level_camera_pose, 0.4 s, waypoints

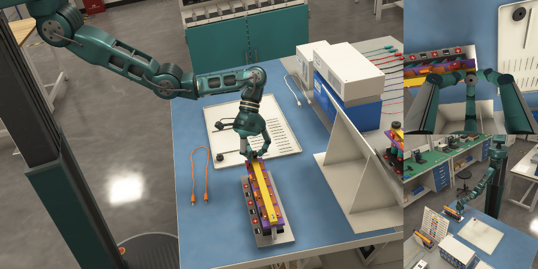R 32 758 948, 1 100 0, 56 0 83, 23, tips 0 -19 152, 17 10 152, -17 10 152. Base. Camera 880, -10 57 82, 98 18 0
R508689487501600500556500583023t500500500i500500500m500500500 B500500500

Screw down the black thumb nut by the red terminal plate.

R508689487501600500527500596030t500496500i503502500m497502500
